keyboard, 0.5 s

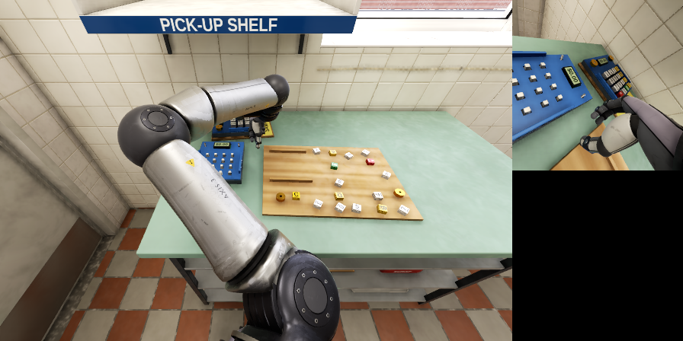R -1 383 518, -3 98 -18, -27 17 95, 31, tips 12 18 105, 19 61 105, 5 61 105, -8 34 55. Base. Head -67 45. Camera 464, 0 70 71, 100 0 0

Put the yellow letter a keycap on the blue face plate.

> d96 w8 i3 e38 l2
